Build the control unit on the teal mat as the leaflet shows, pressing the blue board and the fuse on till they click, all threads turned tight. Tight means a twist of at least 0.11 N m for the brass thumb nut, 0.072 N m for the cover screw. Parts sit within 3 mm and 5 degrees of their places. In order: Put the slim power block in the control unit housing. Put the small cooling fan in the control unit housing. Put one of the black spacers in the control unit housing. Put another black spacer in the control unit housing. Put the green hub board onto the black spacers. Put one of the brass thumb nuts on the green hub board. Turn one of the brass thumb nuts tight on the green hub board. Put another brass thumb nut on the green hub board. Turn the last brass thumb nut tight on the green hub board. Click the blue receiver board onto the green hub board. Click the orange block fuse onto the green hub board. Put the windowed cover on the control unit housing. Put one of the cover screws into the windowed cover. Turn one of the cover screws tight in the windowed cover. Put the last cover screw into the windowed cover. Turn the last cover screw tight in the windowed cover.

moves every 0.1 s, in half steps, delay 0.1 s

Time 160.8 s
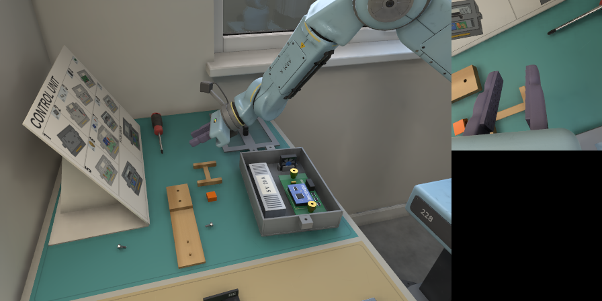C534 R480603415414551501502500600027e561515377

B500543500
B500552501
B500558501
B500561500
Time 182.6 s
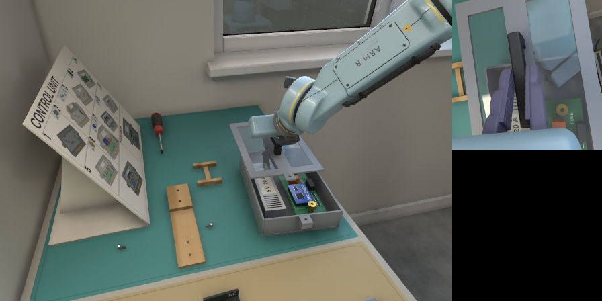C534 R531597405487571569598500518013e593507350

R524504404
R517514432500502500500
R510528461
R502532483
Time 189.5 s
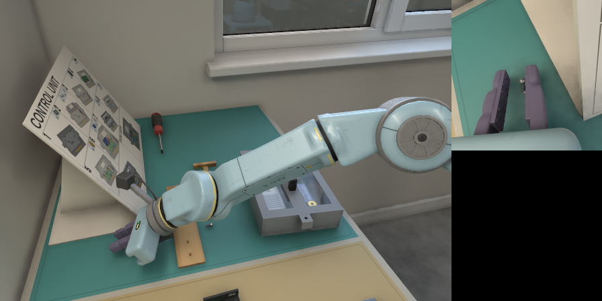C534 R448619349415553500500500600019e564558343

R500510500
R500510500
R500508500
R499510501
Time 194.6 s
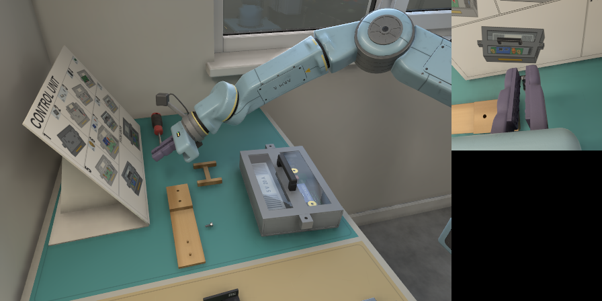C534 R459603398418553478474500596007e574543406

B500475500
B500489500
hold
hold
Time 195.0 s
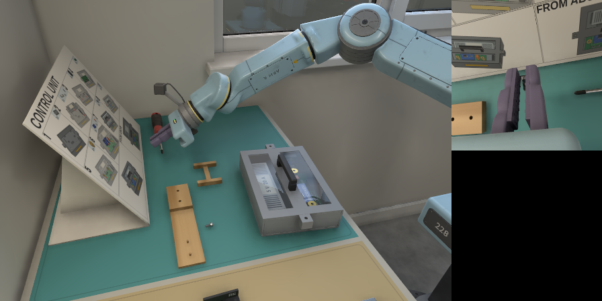C534 R456603409418553478474500596007e571543418

hold
hold
hold
R521506513500492500500
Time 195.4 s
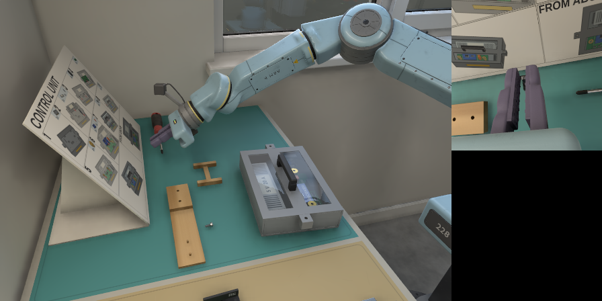C534 R456603408418553478474500596007e571543417

R546512527500482500500
R572518545500474500500
R587524553500468500500
R598528561500464500500
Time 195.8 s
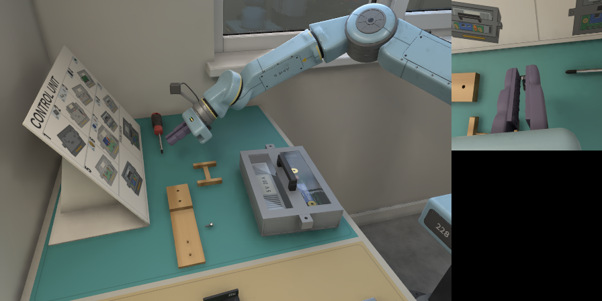C534 R464606414421553469463499593007e578544425

R603528562499462499500
R604530560499460499500
R601528561500460500500e553530542
R593526555500464500500e543534536
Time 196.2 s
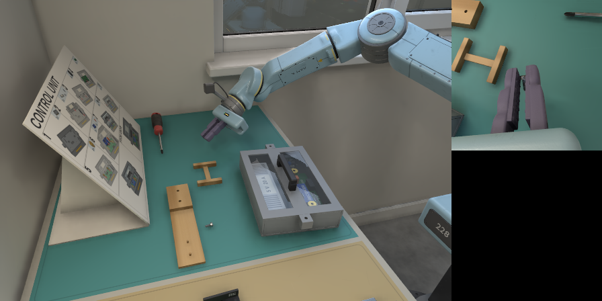C534 R486612426433553448439500579007e592549438

R578526548500472500500
R550530531500482500500
R526534515501490499500
R509524505
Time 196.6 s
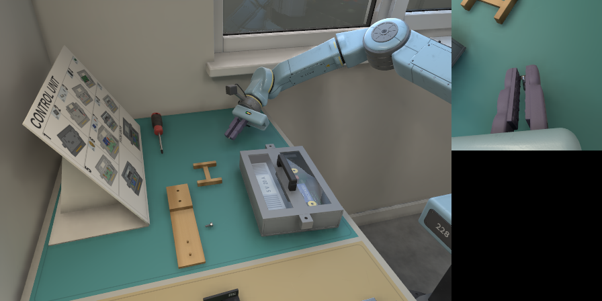C534 R503618437445553435424500564007e599555444

R501508501
R500500500500500500500
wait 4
R500502500
R500504500
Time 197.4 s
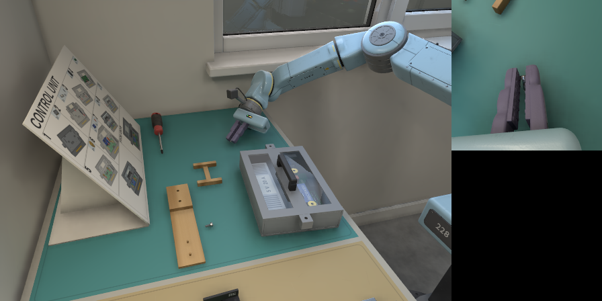C534 R504620437446553435423500564007e599557444

R500508500
R500510500
R500512500
R500510500
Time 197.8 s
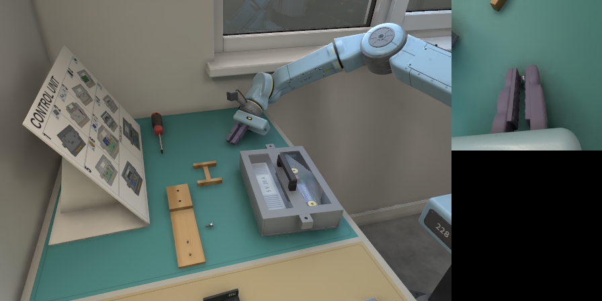C534 R504622437446553435423500564007e599558444

R500506500
R500500500
hold
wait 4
R500500500500500500510
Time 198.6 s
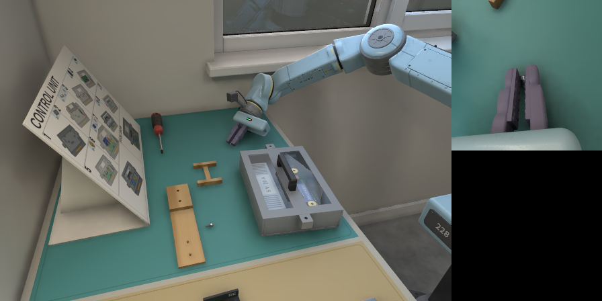C534 R504623437446553435423500564007e599558444

R500500500500500500508
hold
hold
hold
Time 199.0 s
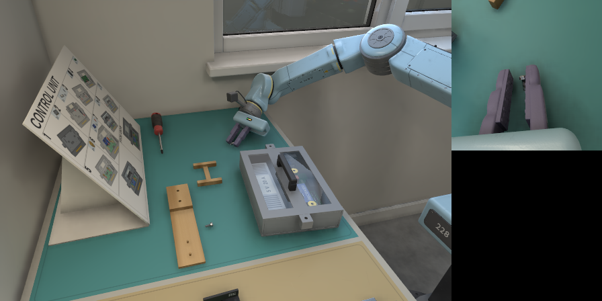C534 R504623437446553435423500564016e599558444

hold
R499500501
R496496502
R497476500
R500452500
R501424501
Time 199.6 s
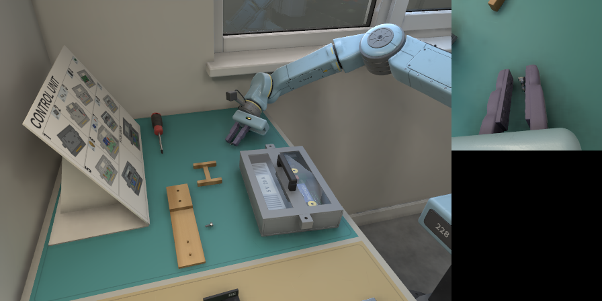C534 R503622437446553435423500564016e598557444

R500406500499498499500
R500394500
R500390500e513438485
R500398500
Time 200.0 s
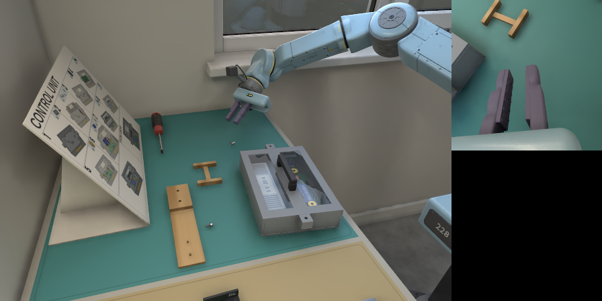C534 R503604437447553434423501563016e600544441

R499408501
R499428499
R500450500
R500476500
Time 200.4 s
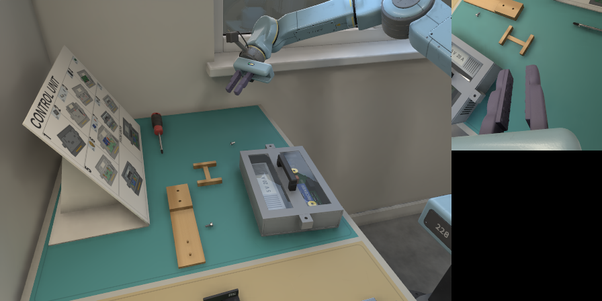C534 R503581437447553434423501563016e602533438

hold
R500500500
hold
hold
hold
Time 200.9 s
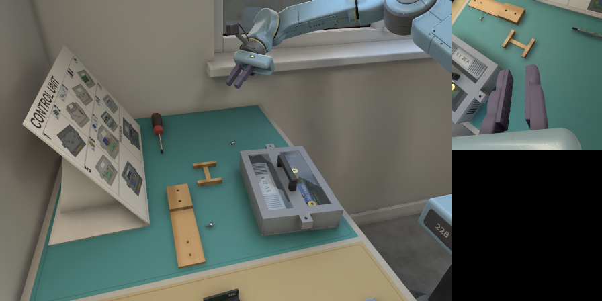C534 R503578437447553434423501563016e602532437

hold
R500502500501498501500
R500506497506496502500
R500510497509494502500
R500512494514490502500
R500516494517486502500
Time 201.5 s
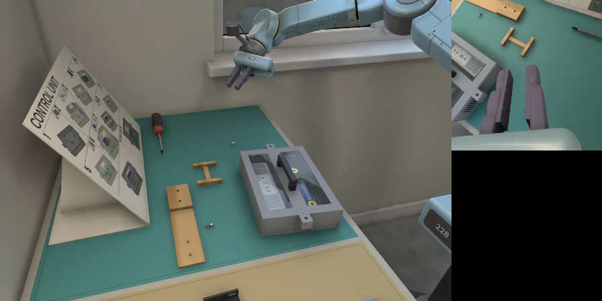C534 R503579437447554435421498562016e601532437

R501518493520484502500e482492487
R502522494523480504500e479490484
R502522491526476504500e476490482
R502524494529474504500e476490479
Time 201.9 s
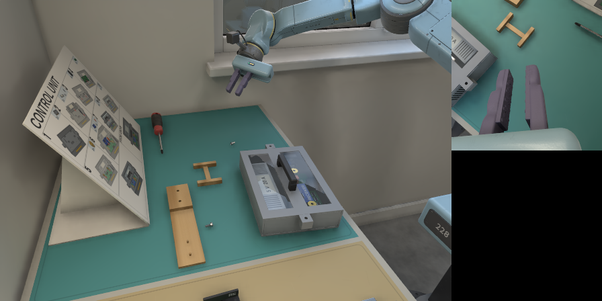C534 R503583435454563438414487550016e598531434

R504524496531470504500e472490478
R505524497534466504500e472488475
R504524498536462502500e470488471
R507520501537458503500e471486469
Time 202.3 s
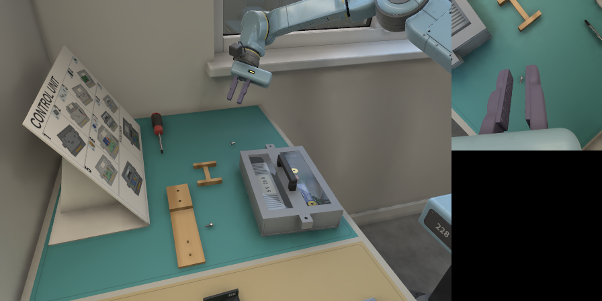C534 R504589434466576444406476525016e592528429

R509516502536454502500e471486466
R510512506537452501500e468486464
R509510508538450499500e468484461
R509504511537448498500e471486461
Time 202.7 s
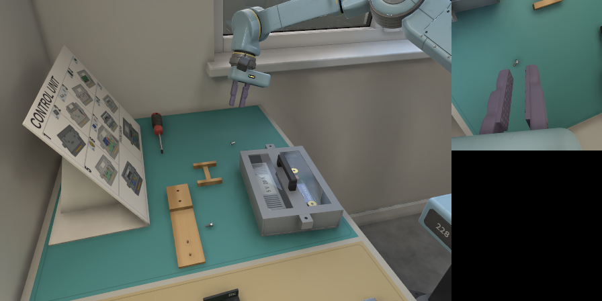C534 R506592435481589458405473485016e586526422

R509500511535446494500e471488461
R511500512534442492500e469488459
R508496512531442490500e471490458
R509492514529442486500e471494458
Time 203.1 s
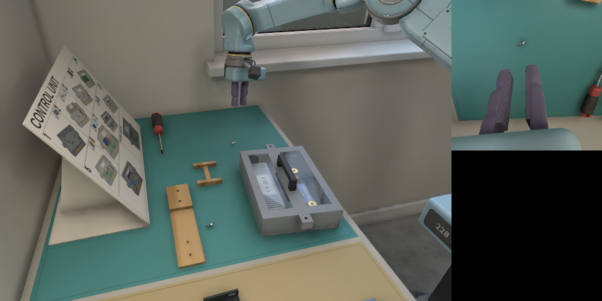C534 R508593438498598479420486442016e580523414

R508490512527442484500e471494458
R509490511524442482500e473496458
R506494508519442479500e471504461
R504500504514444475500e469510462
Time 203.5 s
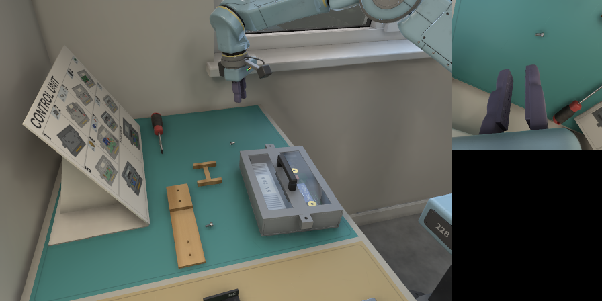C534 R510591440512599499448505415016e574521405

R506504500513448474500
R504504498511450472500e471514463
R503500500508450470500
R500496497507452468500e472516462
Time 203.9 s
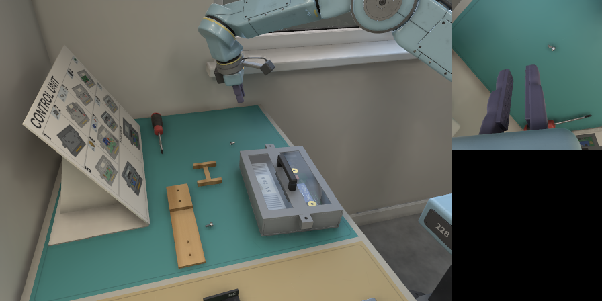C534 R511590441529594519494522403016e568524397

R503492497507456471500
R500490494505460470500e476512460
R497486495505462470500e476514460
R495484493505464470500e479512463
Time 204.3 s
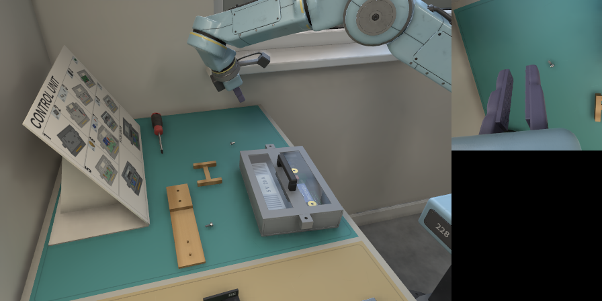C534 R512589441540585535531523408016e562526389

R498482493504468471500e484510467
R495484493503470473500
R494484492504474474500
R494482492504478477500
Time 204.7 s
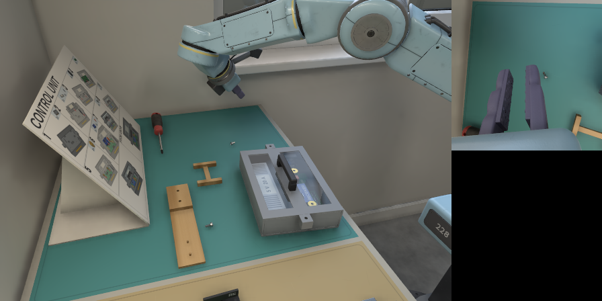C534 R511586439546575547555517418016e559529382

R494482492503480479500
R495484493502482480500
R495486493502486483500e492506476
R495488493502488486500e493506478
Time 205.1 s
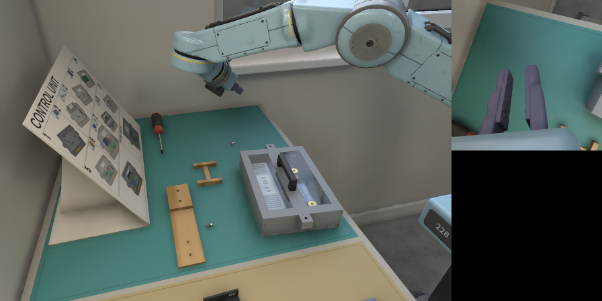C534 R509581437550564558571507430016e557530377

R497490492502490489500e495502485
R498494496500494492500e498502490
R499494499500496494500
hold
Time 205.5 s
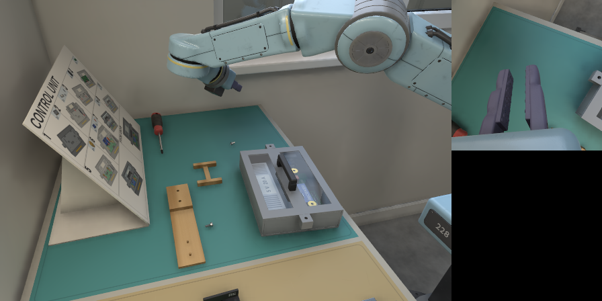C534 R509579436551560562576501435016e555531374

hold
hold
R500520500
R501544499
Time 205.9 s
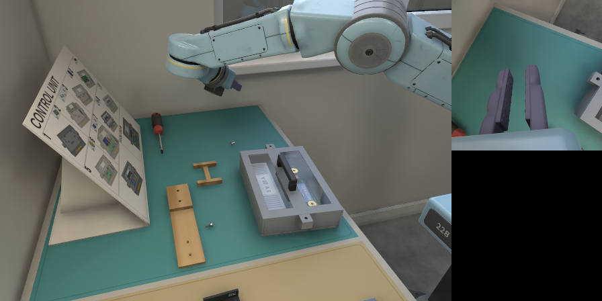C534 R508579436552559562577500436016e555531373

R500566500
R500582500
R501596499
R501596499500500500503
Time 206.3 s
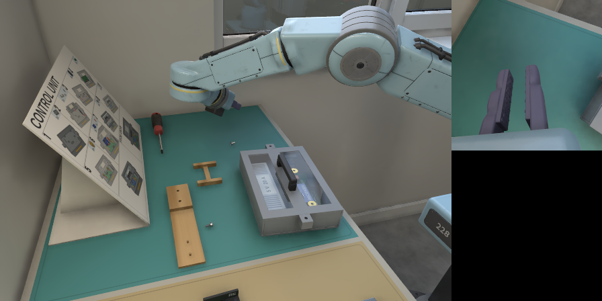C534 R508592436552559562577500436016e553537374

R500590500
R500580500500500500504
R500560500
R500542500
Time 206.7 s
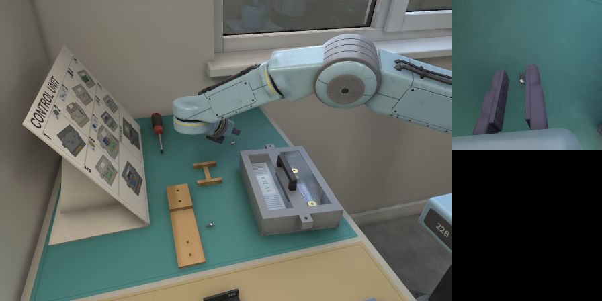C534 R509613436552558562577500436020e550547375

R500522500
hold
hold
hold
R499502501
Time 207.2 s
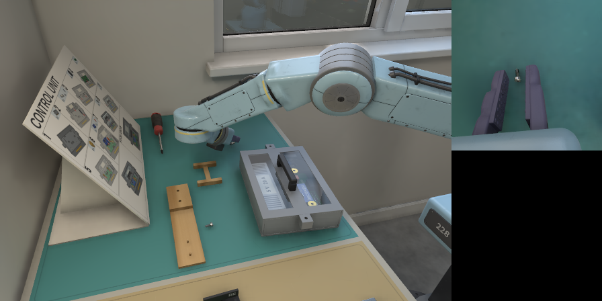C534 R508617436552559562577500436020e549551375

R496506504
R496508504500498500500
R496510504
R496508502
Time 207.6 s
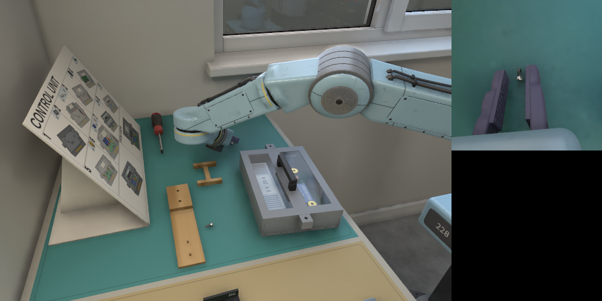C534 R508618436551559563578500437020e549552376

R497510503
R499510501
R500510500
R500510500
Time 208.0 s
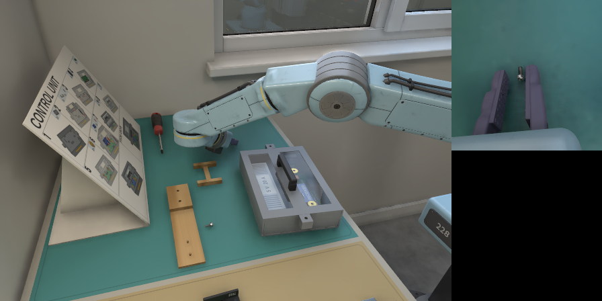C534 R507620437551559563578500437020e548555376

R500510500
R500510500
R500500500
hold
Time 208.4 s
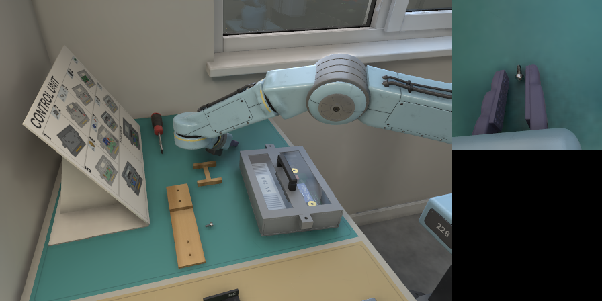C534 R507622437551558563578500437020e548556376

hold
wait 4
R497498500
hold
R497500503
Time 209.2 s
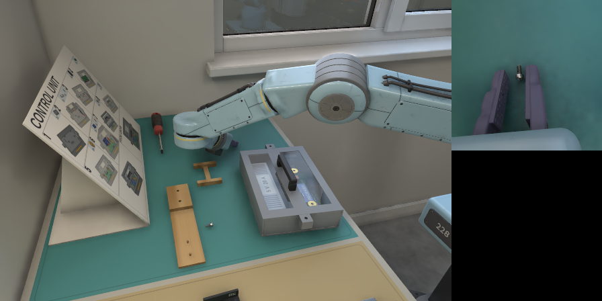C534 R507622437551559563578500437020e548556376

hold
R499500501500500500480
hold
hold
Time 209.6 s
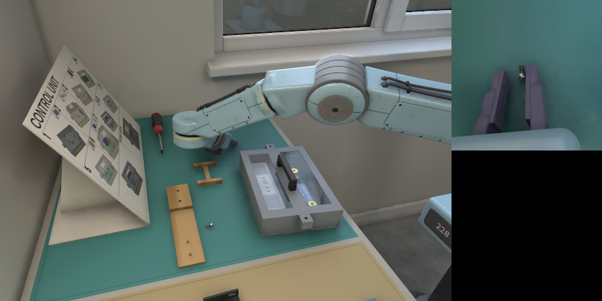C534 R507621437551559563578500437018e548556377

hold
hold
hold
hold
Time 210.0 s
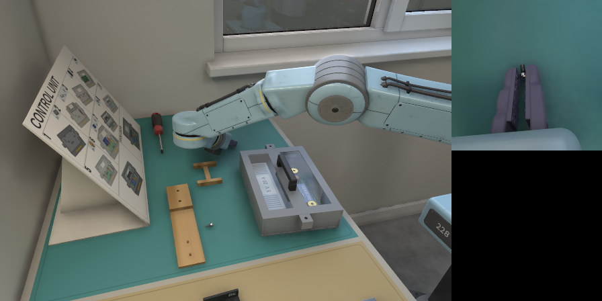C534 R507621437551559563578500437008e548556377

hold
R500476500
R501454496497502503500
R509442478492504506500
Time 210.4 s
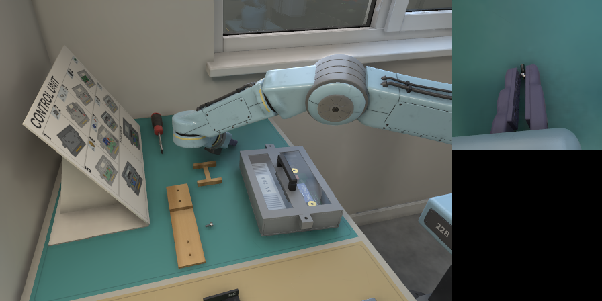C534 R507621437551559563578500437007e548555377

R519446458485506511500
R527460433477508520500
R535474416472510526500
R541480403468512530500
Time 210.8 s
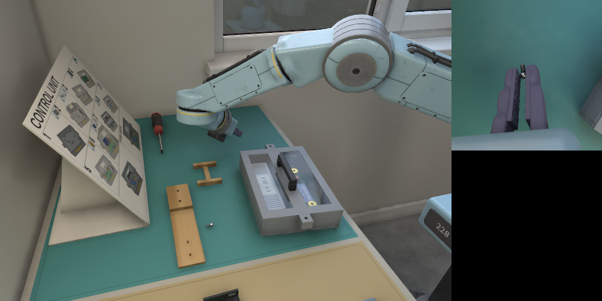C534 R510609429547570554575500434007e553536374

R543482394465514533500
R542480393464514535500
R541480394465514536500
R542480393465514536500
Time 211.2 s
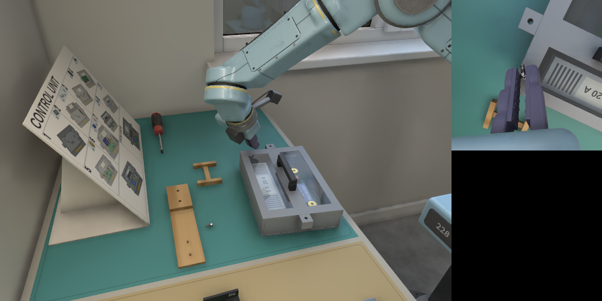C534 R519605406532590531569500427007e567512374

R542478393467514537500
R540478391468516539500
R541476394468514539500
R538476397471514539500
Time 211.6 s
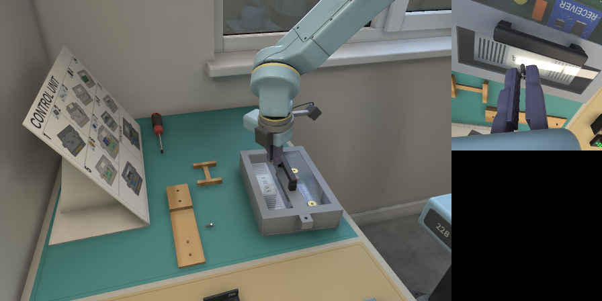C534 R529601383506600506561501421007e584494374

R538478400471514539500
R536484406475512537500
R528496423479510532500
R521522444484508524500
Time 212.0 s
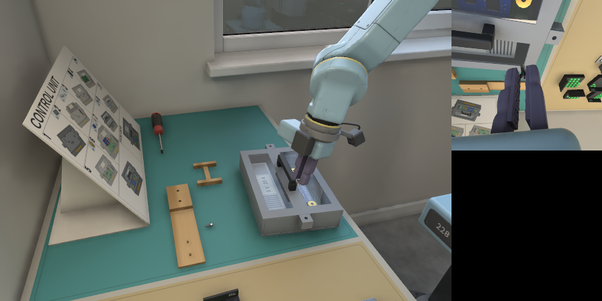C534 R537596362478597487553500415007e599484373

R513544464490506515500
R506552481
R501544496
R500526500
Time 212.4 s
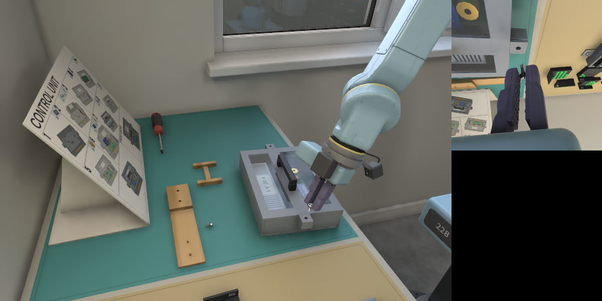C534 R540604353466592480549500413007e596487377

hold
hold
R500500500499500501500
hold
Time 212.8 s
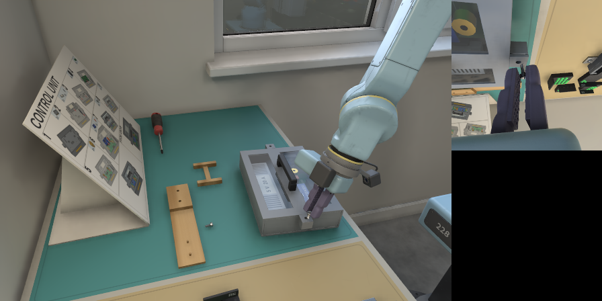C534 R540607353466592480549500413007e593489377

R499500501500500500500
hold
hold
hold
